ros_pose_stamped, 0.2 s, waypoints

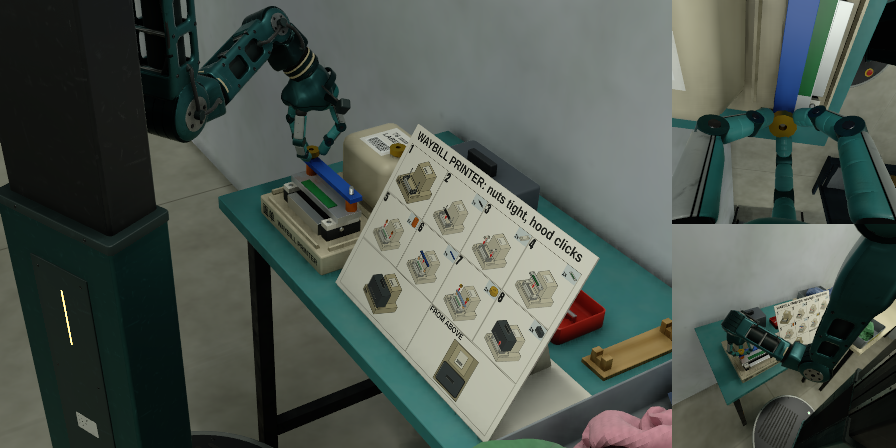R 381 -18 135, 0 0 -100, -71 70 0, 23, tips 0 -21 151, 17 10 151, -17 10 152. Base. Camera -842 -956 994, 68 49 -55, 59 -81 0
pose: {position: {x: 0.3810, y: -0.0179, z: 0.1355}, orientation: {x: -0.385, y: 0.923, z: 0.000, w: 0.002}}
gripper: {position: 0.0232}
thumb: {thumb_x: 0.0000, thumb_y: -0.0209, thumb_z: 0.1515}
index: {index_x: 0.0169, index_y: 0.0098, index_z: 0.1515}
middle: {middle_x: -0.0167, middle_y: 0.0097, middle_z: 0.1517}
base: {forward: 0.0000, left: 0.0000, turn_left: 0.000}

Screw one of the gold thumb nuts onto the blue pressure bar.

pose: {position: {x: 0.3816, y: -0.0187, z: 0.1354}, orientation: {x: -0.163, y: 0.987, z: -0.001, w: 0.002}}
gripper: {position: 0.0085}
thumb: {thumb_x: 0.0000, thumb_y: -0.0117, thumb_z: 0.1474}
index: {index_x: 0.0083, index_y: 0.0010, index_z: 0.1466}
middle: {middle_x: -0.0066, middle_y: -0.0004, middle_z: 0.1457}
